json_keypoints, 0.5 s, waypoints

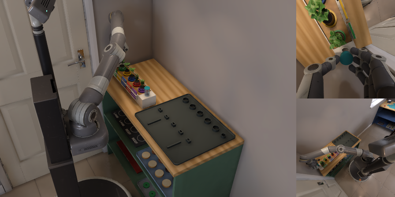R 424 655 162, -1 3 -100, -95 32 2, 38, tips 0 -29 176, 30 22 177, 0 32 179, -30 21 177. Base. Camera -47 -1231 1309, 27 73 -62, 94 -35 0
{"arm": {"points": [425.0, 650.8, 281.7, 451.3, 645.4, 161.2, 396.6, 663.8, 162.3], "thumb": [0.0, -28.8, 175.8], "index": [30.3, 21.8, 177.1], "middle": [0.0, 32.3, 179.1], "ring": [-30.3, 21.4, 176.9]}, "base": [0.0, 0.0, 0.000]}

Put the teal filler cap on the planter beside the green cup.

{"arm": {"points": [427.3, 654.3, 241.1, 444.9, 648.2, 120.5, 403.5, 662.1, 121.7], "thumb": [0.0, -25.2, 175.1], "index": [30.3, 24.2, 177.1], "middle": [0.0, 23.2, 177.0], "ring": [-30.3, 24.5, 177.9]}}
